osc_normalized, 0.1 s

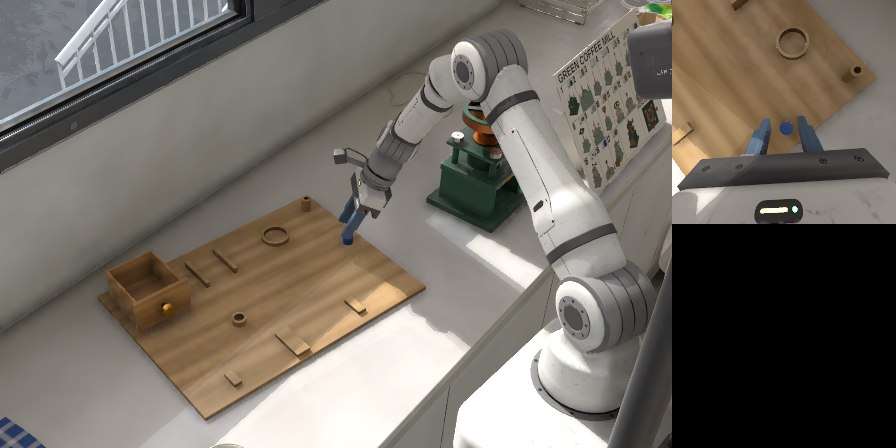R 666 -115 57, 28 33 -90, 74 -67 -1, 38. Base. Camera -281 953 1233, 52 -57 -64, -73 -69 2

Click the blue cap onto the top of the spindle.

[0.004, -0.008, -0.025, 0.000, 0.000, 0.000, 0.30, 0.000, 0.000, 0.000]
